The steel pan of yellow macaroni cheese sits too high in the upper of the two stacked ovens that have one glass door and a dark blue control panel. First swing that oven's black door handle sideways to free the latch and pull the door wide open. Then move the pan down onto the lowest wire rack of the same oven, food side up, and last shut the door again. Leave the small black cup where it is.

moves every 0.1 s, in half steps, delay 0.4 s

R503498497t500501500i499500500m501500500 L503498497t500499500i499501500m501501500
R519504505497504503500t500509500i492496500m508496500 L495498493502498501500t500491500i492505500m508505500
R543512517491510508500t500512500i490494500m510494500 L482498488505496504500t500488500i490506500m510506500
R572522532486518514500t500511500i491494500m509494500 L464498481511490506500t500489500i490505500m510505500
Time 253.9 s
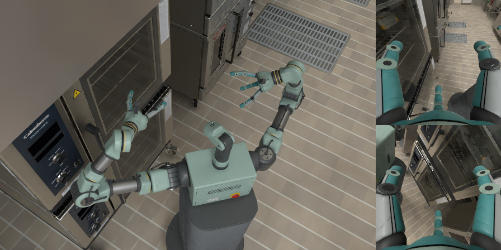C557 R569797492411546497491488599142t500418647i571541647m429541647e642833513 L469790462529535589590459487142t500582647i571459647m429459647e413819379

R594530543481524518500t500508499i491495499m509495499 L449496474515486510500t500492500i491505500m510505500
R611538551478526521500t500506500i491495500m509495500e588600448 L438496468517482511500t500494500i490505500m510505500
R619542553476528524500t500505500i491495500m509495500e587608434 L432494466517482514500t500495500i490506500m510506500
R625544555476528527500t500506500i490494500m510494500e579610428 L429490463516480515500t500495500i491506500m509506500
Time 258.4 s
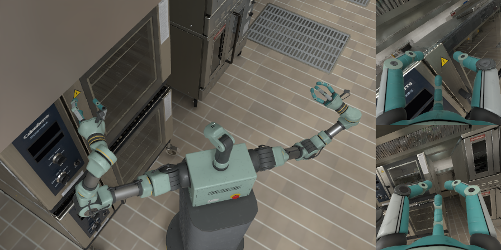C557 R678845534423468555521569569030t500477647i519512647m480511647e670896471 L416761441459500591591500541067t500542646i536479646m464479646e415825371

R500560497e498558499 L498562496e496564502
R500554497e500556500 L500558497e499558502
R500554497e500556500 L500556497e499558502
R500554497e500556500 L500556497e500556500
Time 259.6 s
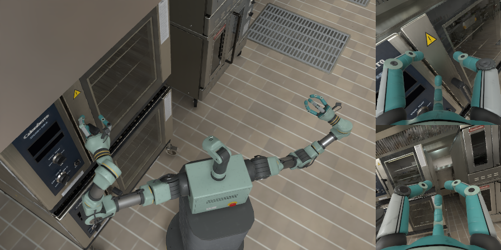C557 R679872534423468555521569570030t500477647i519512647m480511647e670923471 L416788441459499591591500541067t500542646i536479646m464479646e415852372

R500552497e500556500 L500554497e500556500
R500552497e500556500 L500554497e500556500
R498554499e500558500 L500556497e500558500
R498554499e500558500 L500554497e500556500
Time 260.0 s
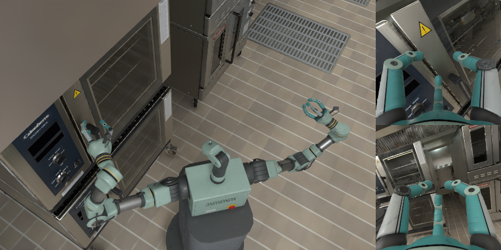C557 R679881534423468555521569570030t500477647i519512647m480511647e670932471 L416797441459499591591500541067t500542646i536479646m464479646e415861372

R500556497e500558500 L500558497e500560500
R500554497e500558500 L498556496e500558500
R500556497e500558500 L498558496e500560500
R500556497e500558500 L498558496e500560500
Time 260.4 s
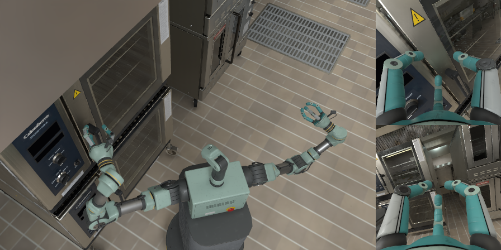C557 R679890534423468555521569570030t500477647i519512647m480511647e670941471 L416806441459499591591500541067t500542646i536479646m464479646e415870372

R500554497e499558502 L500556497e500558500
R500556497e499558502 L500556497e500558500
R500556497e500558500 L500556497e500558500
R498556499e500558500 L500556497e500558500
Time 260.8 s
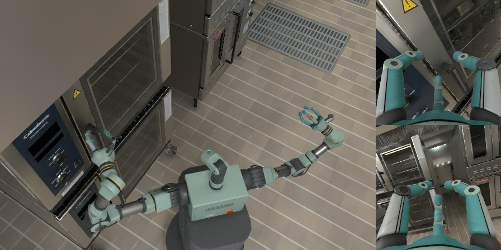C557 R679899534423468555521569570030t500477647i519512647m480511647e670950471 L416815441459499591591500541067t500542646i536479646m464479646e415879372

R498556499e500558500 L500556497e500558500
R498554499e500558500 L500556497e500558500
R500556497e500558500 L500558497e500560500
R500554497e500558500 L500556497e500558500
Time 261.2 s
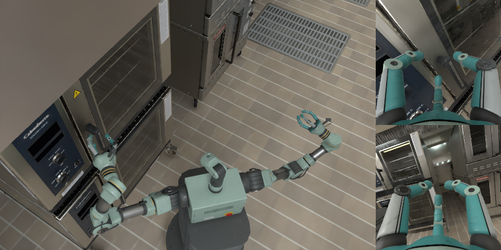C557 R679909534423468555521569570030t500477647i519512647m480511647e670959471 L416824441459499591591500541067t500542646i536479646m464479646e415888372

R500554497e500558500 L500556497e500558500
R500556497e500558500 L500556497e500558500
R500554497e500556500 L500556497e500558500
R500552497e500556500 L500554497e500556500
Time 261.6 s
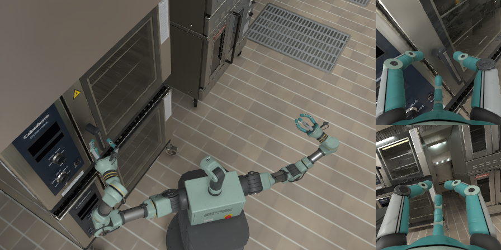C557 R678918534423468555521569570030t500477647i519512647m480511647e670969471 L416834441459499591591500541067t500542646i536479646m464479646e415898372

R500554497e500556500 L500556497e500558500
R500552497e500556500 L498554496e500556500
R498550499e500554503 L498550496e501552498
R498542499e502550504 L500544497e504546498
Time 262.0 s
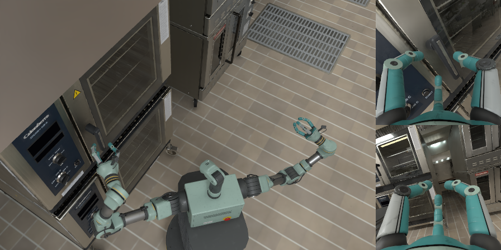C557 R679927534423468555521569570030t500477647i519512647m480511647e670978471 L416843441459499591591500541067t500542646i536479646m464479646e415907372

R498534499e502542504 L500534497e505538497
R500524497e502532504 L500526497e504528498
R500516497 L500516497e501520498
hold
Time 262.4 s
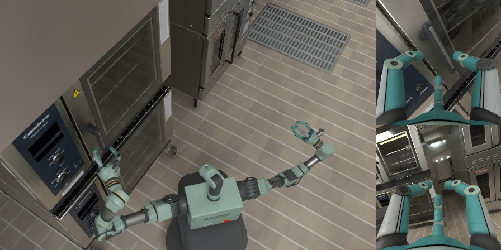C557 R679936534423468555521569570030t500477647i519512647m480511647e670987471 L416852440459499591591500541067t500542646i536479646m464479646e415916372

hold
hold
hold
E511494
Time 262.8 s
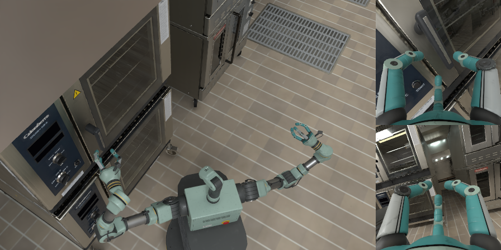C557 R678941534423468555521569570030t500477647i519512647m480511647e670993472 L416857441459500591591500541067t500542646i536479646m464479646e416921371

E536481
E570462
E603445
E627432
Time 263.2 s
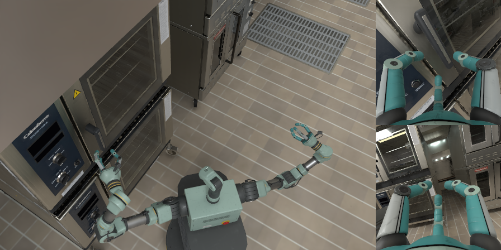C557 R678942534423468555521569570030t500477647i519512647m480511647e670993472 L416857441459499591591500541067t500542646i536479646m464479646e416921371

E637426
E631429
E611440
E577459
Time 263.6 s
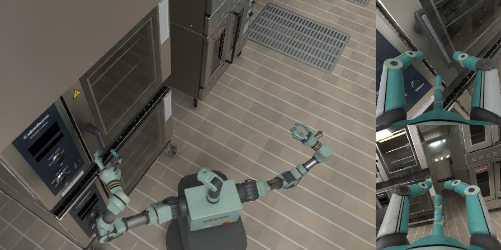C557 R678942534423468555521569570030t500477647i519512647m480511647e670993471 L416857441459499591591500541067t500542646i536479646m464479646e415921371

hold
hold
hold
hold
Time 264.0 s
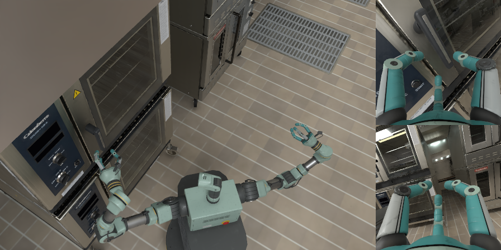C557 R678942534423468555521569570030t500477647i519512647m480511647e670993471 L416857441459499591591500541067t500542646i536479646m464479646e415921371

hold
hold
hold
L487498524
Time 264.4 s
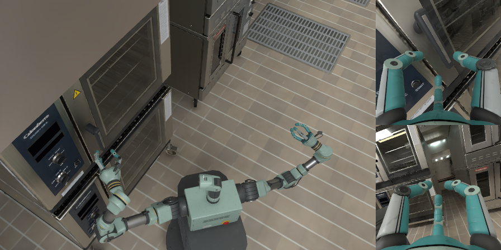C557 R678942534423468555521569570030t500477647i519512647m480511647e670993471 L416857441459499591591500541067t500542646i536479646m464479646e415921371

L474498549
L463498575
L461500583
L461500583
L467498577
L488498564506500498500
L508496550510500494500
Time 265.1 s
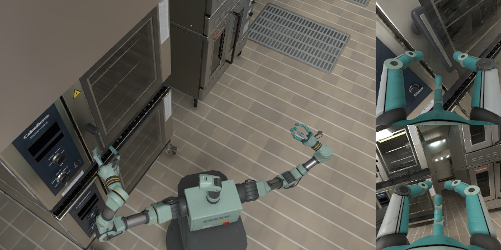C557 R678942534423468555521569569030t500477647i519512647m480511647e670993471 L413857447459500591591500541067t500542646i536479646m464479646e415921373

L523494539520500489500
L525492531531500483500
L521490529539500477500
L521488529541502475500m500502500
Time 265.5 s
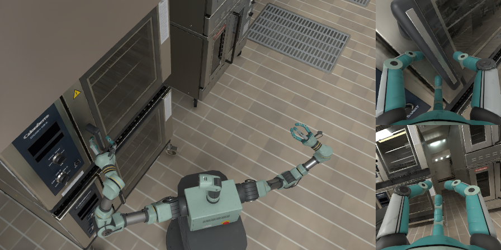C557 R678942534423468555521569569030t500477647i519512647m480511647e670993471 L408857460459500591591499541067t500542646i536479646m464479646e413919378

L521486529543502473500m500503500
L521484527543502473500
L521480527545500474500i501501500m500504500
L521478525545500474500m500505500
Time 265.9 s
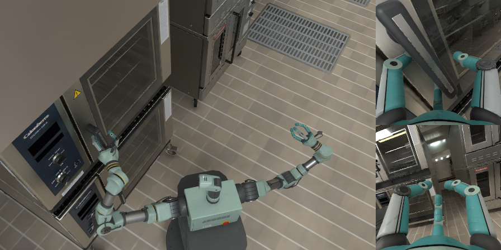C557 R678942534423468555521569570030t500477647i519512647m480511647e670993471 L411856466458490590591487540069t500542646i536478646m464477646e412919380

L519474523543500473500i501502500
L521472521543500475500m500506500e501478522
L525474515537500477500
L532478505531498483500i500501501m501507501
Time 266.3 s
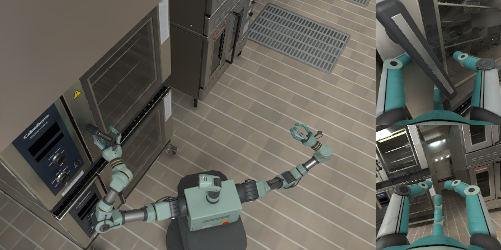C557 R678942534423468555521569570030t500477647i519512647m480511647e670993471 L413854470456476587587465534069t500542646i536478646m463477646e411921384

L548484490518494491500
L563490474506488498500
L573500461490486506500i498502500m500508500
L574508453478486513500m500509499
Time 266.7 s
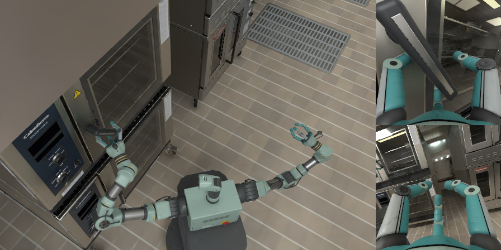C557 R678942534423468555521569569030t500477647i519512647m480511647e670993471 L416850474452464580581446525069t500542646i537479646m463477646e411918386

L568514448465486517500m500509499
L560516450459486521500i498502499
L558516448457486521500i500500499
L556518448455486518500
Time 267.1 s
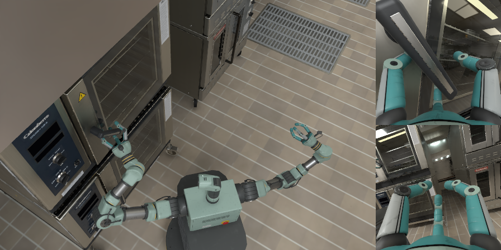C557 R678941534423468555521569570030t500477647i519512647m480511647e670993471 L423850471447461576578443525070t500542646i538478647m464477647e414911385

L554518450455486516500i501495501
L554516448455486514500i501494501m500501500
L556512448455486514500i501494501e566454450
L556510448455486514500m499500500
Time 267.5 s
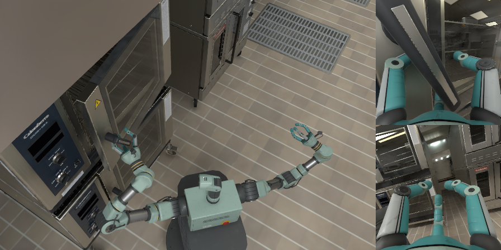C557 R679942534423468555521569570030t500477647i519512647m480511647e670993471 L433852463446470579581459541064t500542646i535484646m463483646e420905377

L550508452462488511500i502495501m498500500
L542506455468490509500i502494501m498499500
L531504459476490505500m498499500
L523502461482492503500m498498500
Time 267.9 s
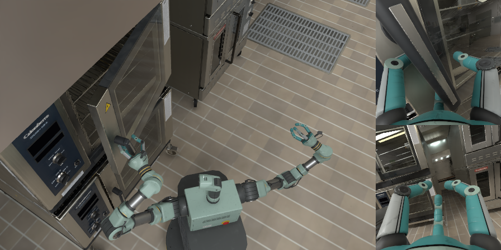C557 R678942534423468555521569570030t500477647i519512647m480511647e670993472 L442855456442484580581479555065t500542646i535481646m465482647e430899368

L513500470488494502500i502497500m500498500
L507500482i500502500
Li499503499
Li499503499m500499500
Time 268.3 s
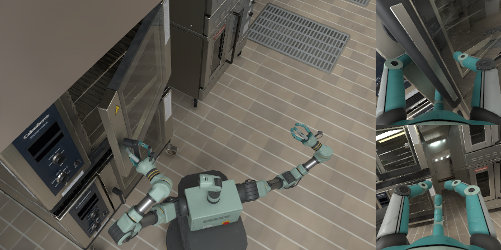C557 R679942534423468555521569569030t500477647i519512647m480511647e670993471 L450857449438496578578496562067t500542646i536478647m464482646e439893362

Li499502500
Li500501500
hold
hold
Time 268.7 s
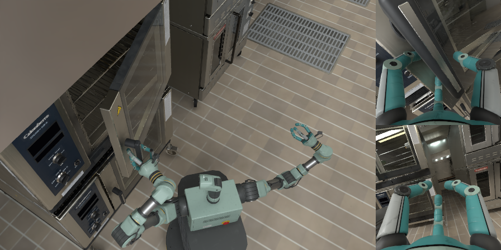C557 R679942534423468555521569570030t500477647i519512647m480511647e670993472 L452857445436499577577500564069t500542646i537477647m464480646e443892359

hold
L496498498
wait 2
L517498473
L538500443
L559500410502502500500e536516451
L566502392508506500500e532530445
L544506399516514499500e494552456
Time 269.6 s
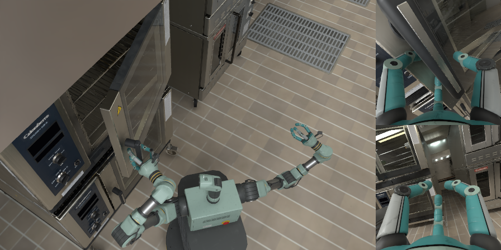C557 R679942534423468555521569569030t500477647i519512647m480511647e670993471 L451857446436499577577500564068t500542646i536479647m464479646e443892359

L513510416526522495500e453574474
L480514441534530493500
L461516461538534491500
L451516476538534491500
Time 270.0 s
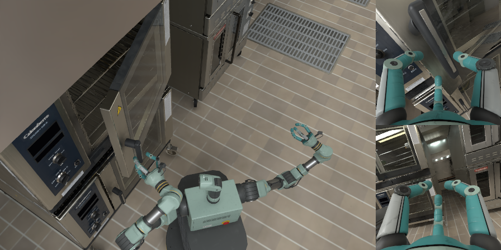C557 R679942534423468555521569570030t500477647i519512647m480511647e670993471 L460857432437497578578499563068t500542646i536479647m464479646e448894353

L445514484536534489500
L436514492536534487500
L430514498536534487500
L422514503537534485500
